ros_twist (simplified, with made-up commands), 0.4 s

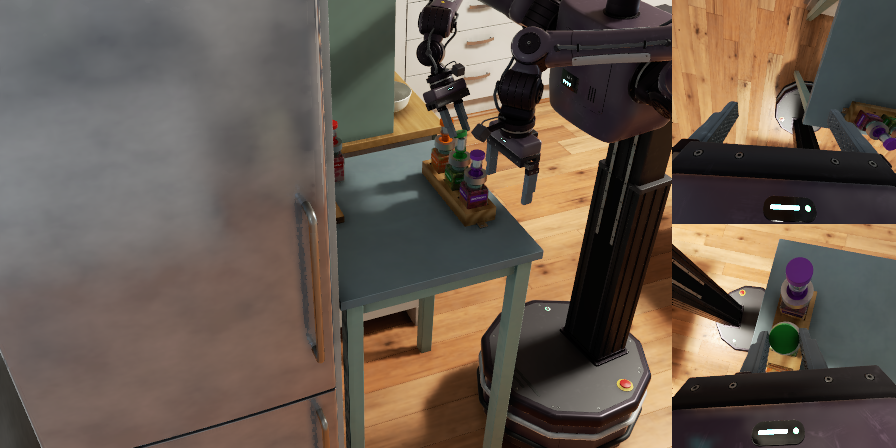R 338 -189 1069, -12 55 -83, 98 21 0, 36. L 488 215 1195, 0 0 -100, 0 -100 0, 110. Base. Camera 1314 1222 2058, -32 -73 -60, -91 42 -3

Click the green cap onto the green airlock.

right_twist: {linear: {x: -0.005, y: 0.017, z: -0.003}, angular: {x: -0.33, y: -0.07, z: 0.00}}
right_gripper: {position: 0.026}
left_twist: {linear: {x: 0.000, y: -0.001, z: 0.000}, angular: {x: 0.00, y: 0.00, z: 0.00}}
left_gripper: {position: 0.110}
cmd_vel: {linear: {x: 0.000, y: 0.000}, angular: {z: 0.000}}
